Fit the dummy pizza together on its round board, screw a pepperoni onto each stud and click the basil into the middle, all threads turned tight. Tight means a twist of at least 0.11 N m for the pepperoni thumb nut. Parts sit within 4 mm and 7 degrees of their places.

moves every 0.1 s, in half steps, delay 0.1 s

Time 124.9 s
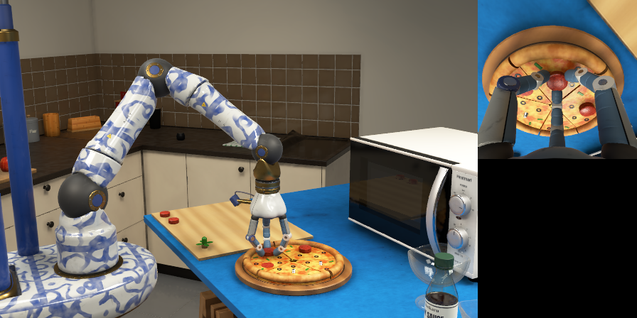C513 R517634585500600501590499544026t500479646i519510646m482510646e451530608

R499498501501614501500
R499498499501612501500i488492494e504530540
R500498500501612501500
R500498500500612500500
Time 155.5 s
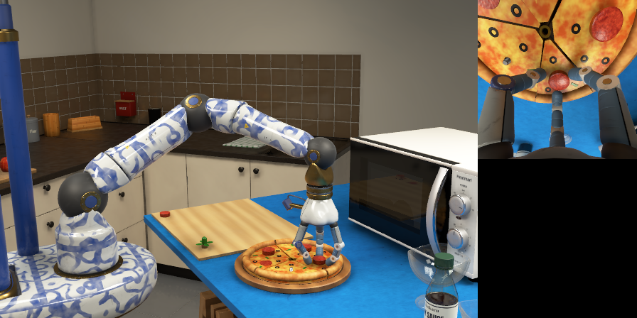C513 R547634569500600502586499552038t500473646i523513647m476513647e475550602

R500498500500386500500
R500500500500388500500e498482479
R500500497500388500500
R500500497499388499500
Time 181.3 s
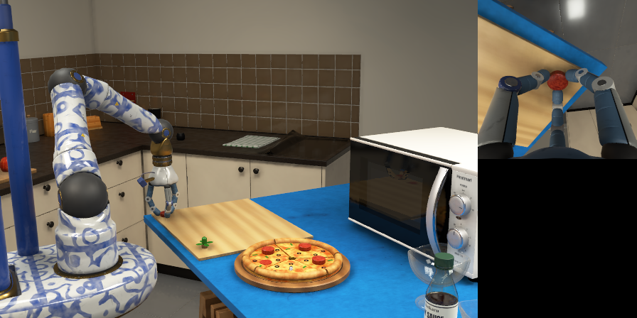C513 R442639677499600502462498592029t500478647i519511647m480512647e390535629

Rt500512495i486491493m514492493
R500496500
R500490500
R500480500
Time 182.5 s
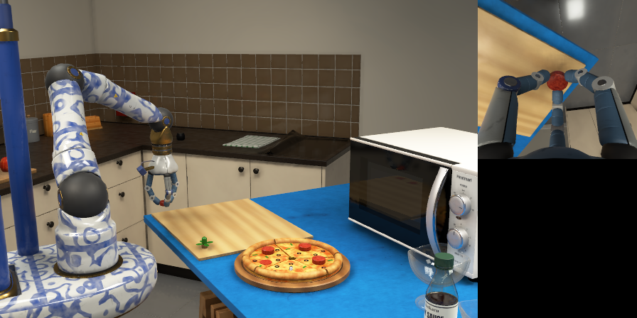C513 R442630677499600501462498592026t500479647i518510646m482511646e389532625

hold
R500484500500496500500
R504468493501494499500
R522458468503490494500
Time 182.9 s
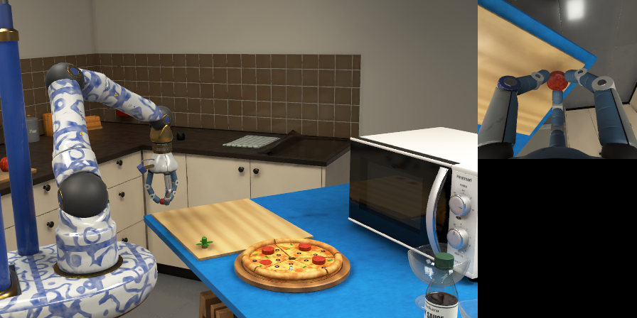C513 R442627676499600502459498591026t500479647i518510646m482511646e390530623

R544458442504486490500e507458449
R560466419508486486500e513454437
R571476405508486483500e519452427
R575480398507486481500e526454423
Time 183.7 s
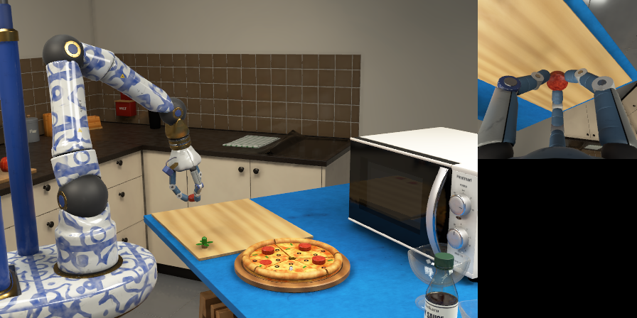C513 R471616640518597514441499581026t500479647i517511646m481510646e401512593

R578496398496486493500
R579498396496486496500
R579500396496488496500
R579502396494488497500
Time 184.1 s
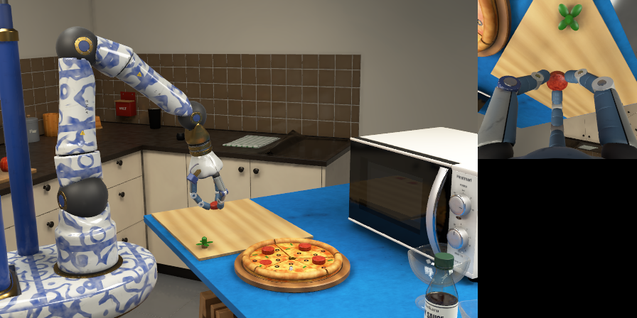C513 R487615619520597515433502574026t500479647i517511646m481510646e414509580

R579502396494486497500e585506385
R581504395494486500500e578518400
R578510398490488504500e574526416
R581514397486488509500e579536423
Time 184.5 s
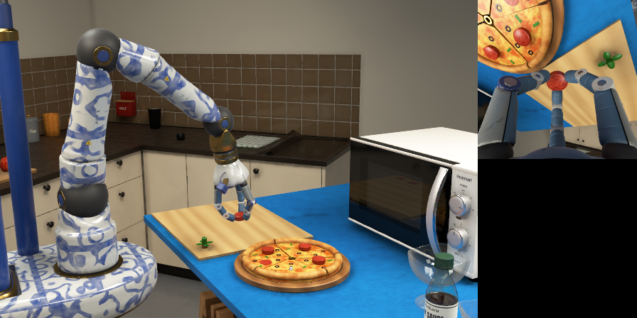C513 R504616598517598513426504567026t500479647i517511646m481510646e432512557

R582518396486486512500e580544433
R579520399486486514500e579550440
R578520400486486514500e578556447
R574526405488486513500e574558457
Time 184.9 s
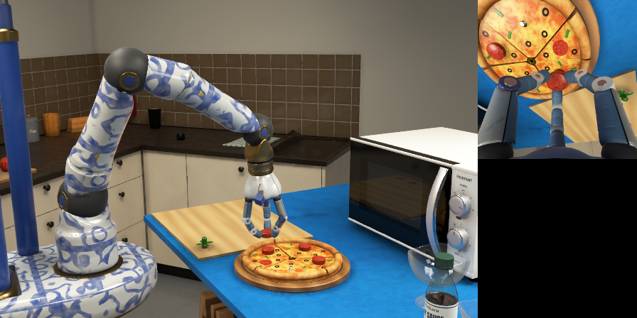C513 R518620579507599508419501559026t500479647i517511646m481510646e445520546

R566532416489488512500
R541534448493490507500
R516532480496492502500
R503518494
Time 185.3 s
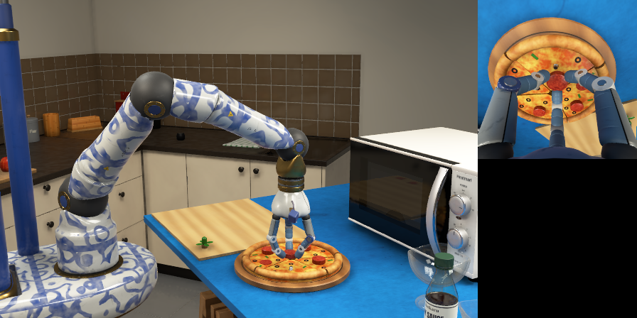C513 R529627565499600503414498552026t500479647i517511646m481510646e459532538

Ri488492494m513493493
hold
hold
hold
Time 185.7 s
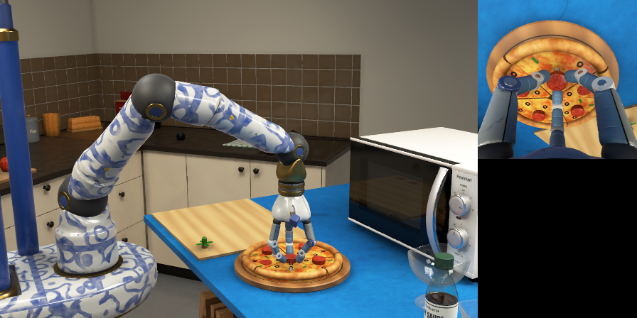C513 R529628564500600502414499551026t500479647i518510646m482511646e460533537

hold
R500506494
R500510489
R501512490
R501510496
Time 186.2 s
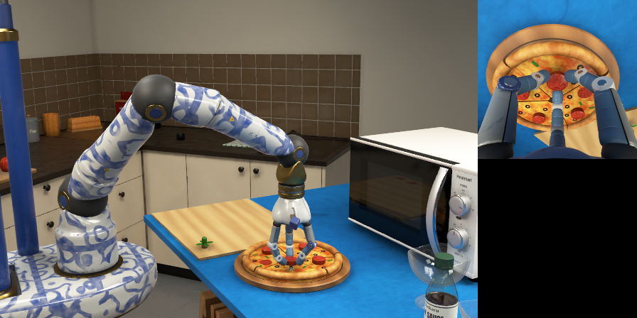C513 R529630563500600502414499551026t500479647i518510646m482511646e460534536

R500510500
R500508500
R500508500
R500506500500508497500e501506493
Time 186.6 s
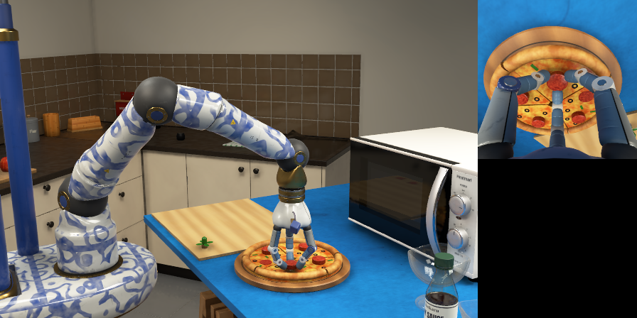C513 R529632563500600502414499551026t500479647i518510646m482511646e460534536

R500504500499546499500e500504492
R499500499500588500500m511491494e500504494
R499500499500608500500e500502497
R499500499500612500500e500500500
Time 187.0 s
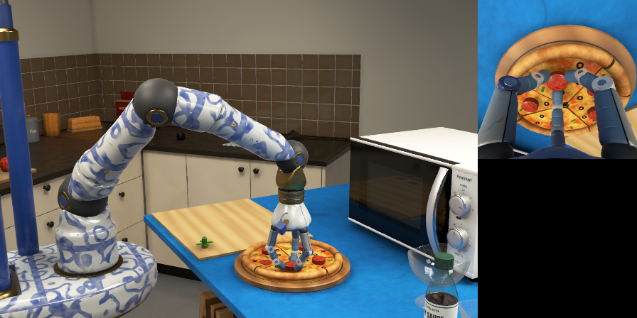C513 R529632563501600502443499582026t500479646i518510646m481511646e461535535

R499500499500614500500e500500500
R499500499500614500500e499502499
R499500499500614500500e500502497
R499500499500614500500e500500500
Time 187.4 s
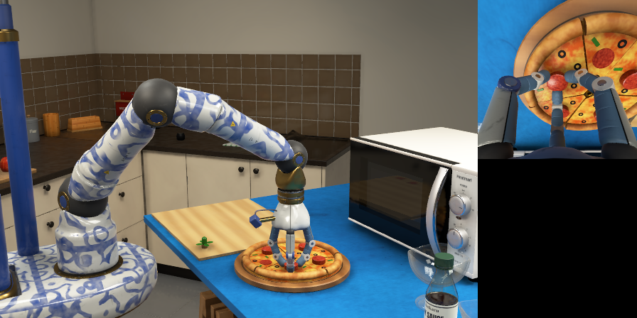C513 R529632563501600502532498595026t500480646i517511646m481511646e460535535

R499500499500614500500e500498503
R499500499500614500500e500498503
R499500499500614500500e500498503
R499500499500612500500e500498503
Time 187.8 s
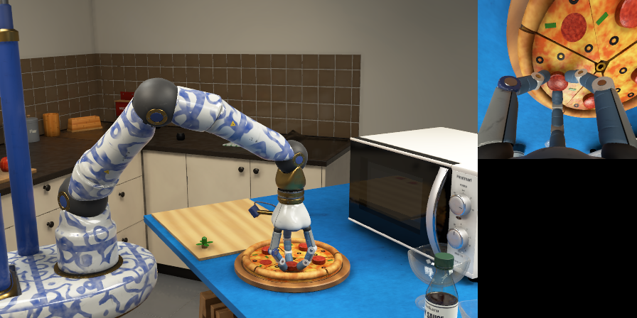C513 R529632563501600502587498549026t500480646i517511646m481511646e460535535

R500500497500612500500e500500500
R500500497500614500500e500502497
R500500497500614500500e500500500
R500500497500614500500e500500500
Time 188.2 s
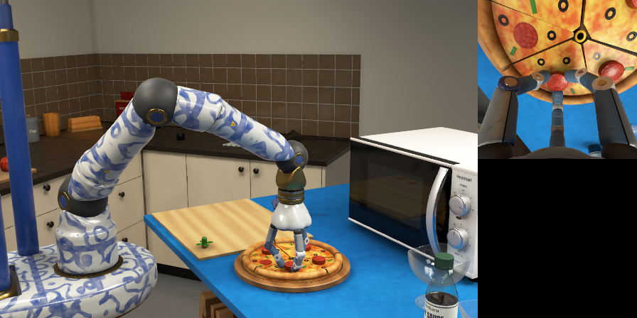C513 R529632563501600502595500469026t500480646i518510646m482511646e460535535

R500500497500614500500e500500497
R498500496500614500500e500502497
R498500496500614500500e500500500
R498500496500614500500e500500500
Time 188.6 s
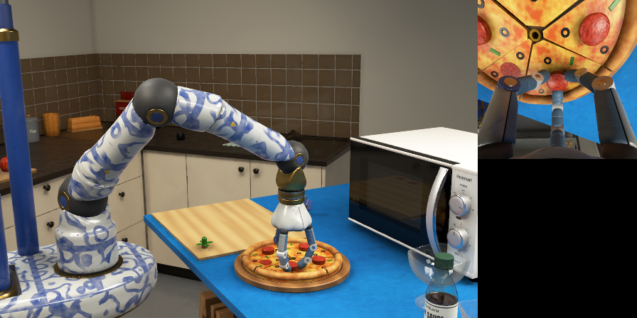C513 R529632563501600503531502405026t500479647i518509646m482511645e460535535

R498500496499614501500e501500499
R498500496499612501500
R498500496497612500500i487495494m510493495
R498500496499606499500
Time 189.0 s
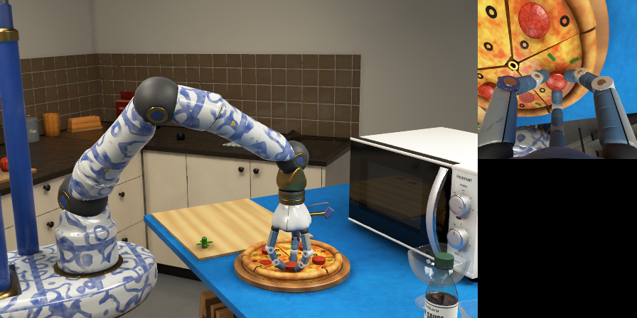C513 R529633563500600502460502408026t500478647i518509646m482510645e461534536

R498500496500568500500
R498500496500526500500
hold
hold
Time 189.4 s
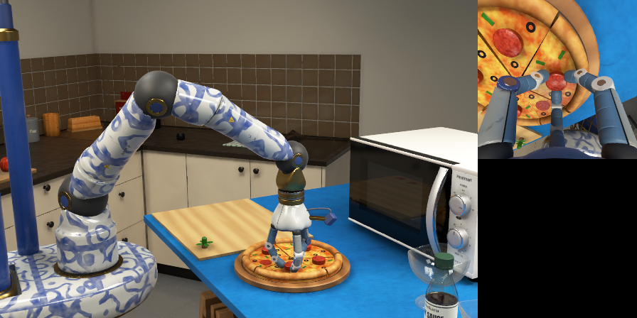C513 R529633563501600502427502432026t500478647i517510646m481510646e460532540

R500498497t500510496i492496496m509495496
Rt500503499i497499499m503498499
Rt500499500i501500500m499500500
R498498496500492500500t500499500i501501500m499501500
R500500500500454500500t500499500i502501500m499501500
R500500503500412500500t500499500m499501500
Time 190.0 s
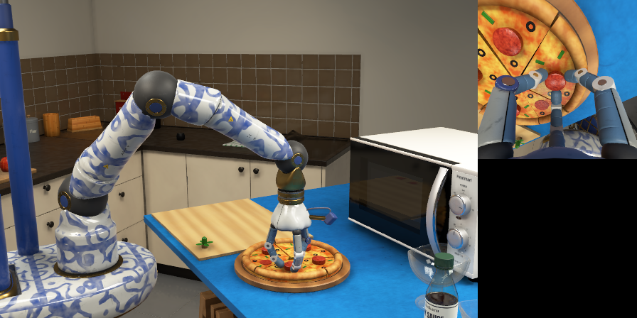C513 R529632562501600502436502423030t500475647i518510646m479510646e460532539

R500502506500390500500t500498499i503502500m498502500
R500500506500386500500m499501500
R500502503500386500500
R500502500500386500500t500499500i502501500
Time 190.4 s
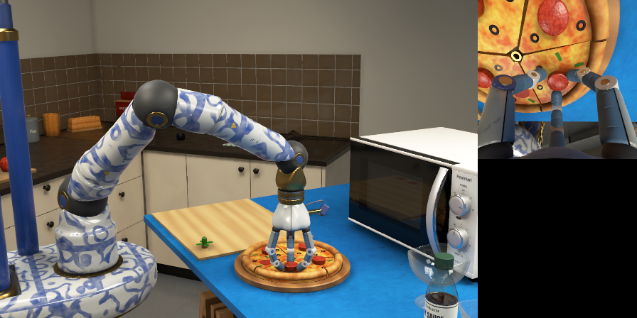C513 R529632563501600502503502400035t500473647i521512646m478511646e461536534

R499502501500388500500
R500500503500388500500m499501500
R501500501500386500500
R500500500500386500500i501500500m499502500
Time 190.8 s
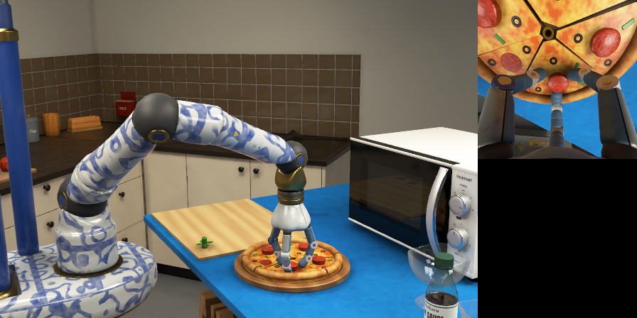C513 R529632563501600502576500435036t500473647i522513646m477512646e461542527

R500502500501388501500
R500502500500388503500
R500502500500386500500
R499500501500386500500
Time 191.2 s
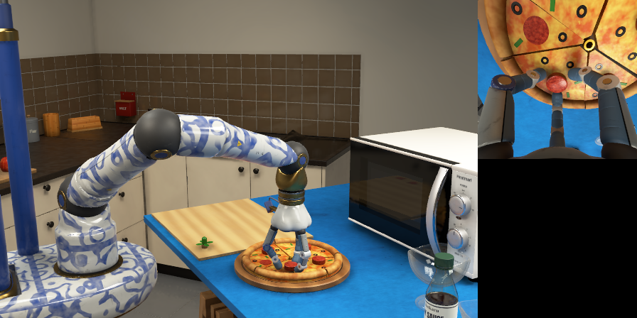C513 R529633563500600502599499512038t500473647i523513646m477513646e462549521

R499500501500386500500
R501500501500388500500
R501502501500388500500e508536483
R499500501500386500500
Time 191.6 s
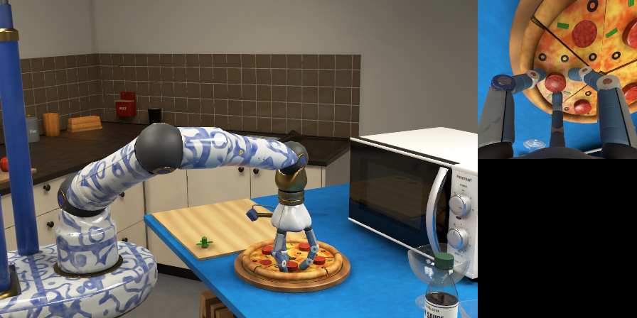C513 R529632563501600502558498582038t500473647i523513646m477513646e463555517

R499500501500386500500i500501500
R501502501500388500500
R501502501500388500500
R500500500500386500500e503508500
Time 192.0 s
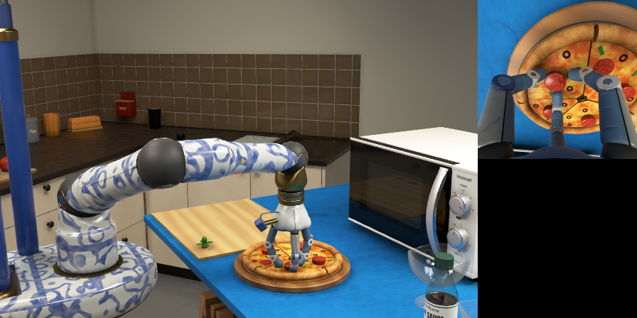C513 R530632563501600502479498598038t500473646i523514646m477513646e464561514

R499500501500386500500
R499500501500394500500e503506500
R500502500500432500500
hold
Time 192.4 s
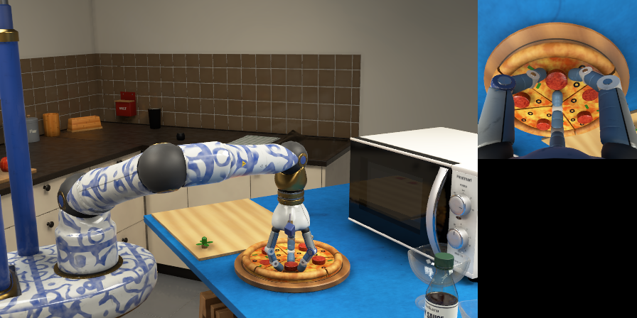C513 R529632563501600502416500555038t500473646i523514646m477513646e465563513

hold
Rm500500501
R500500500t500502501i499499501m501499501
R501498499t500504500i497497500m503498500
R501498496t500505500i496497500m504498500
R500498497t500506500i496497500m504498500
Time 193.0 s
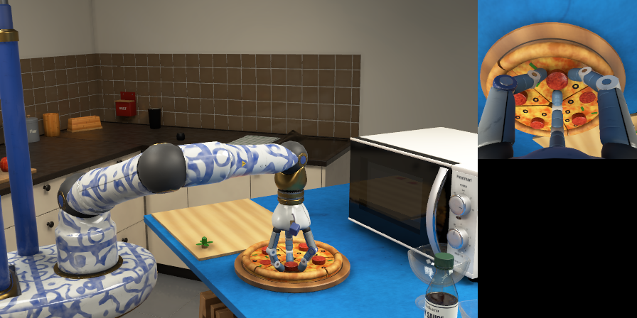C513 R530632563501600502414500551033t500476647i521512647m478512647e465564513

Rt500501500i500499500m504498500
Ri501500500m504498500
R500500500500508500500m504497500
R499500499500546500500t500505498i496498498m503498498
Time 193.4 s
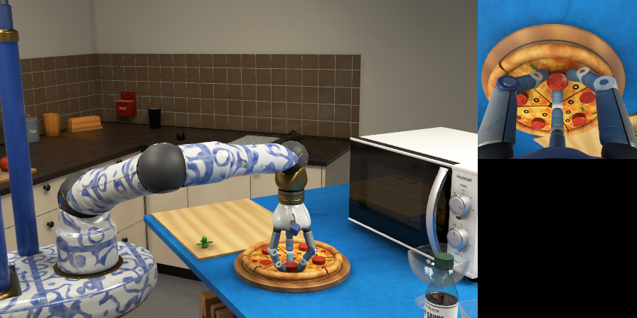C513 R530632563501600502414500552030t500476647i521512647m482510647e464563513

R499500499500588500500t500509497i491495496m506496496
R499500499499608501500t500512496i487493495m511494494
R500498500500612500500t500513495i487492494m514492493
R500498500500614500500
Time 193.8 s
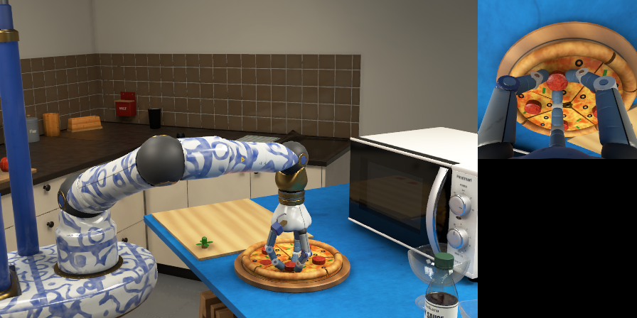C513 R530632563501600502461499592026t500478647i518511646m483510646e464558515

R497498500500614500500
R497498500500614500500m513491493
R497498500500614500500
R499498501500614500500
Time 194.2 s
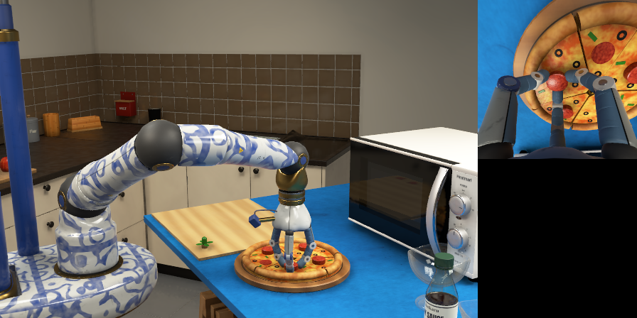C513 R530633563501600502542498591026t500478647i518511646m483510646e463551519

R499498501500614500500
R499496501500612500500
R499496501500612500500
R499498501500614500500
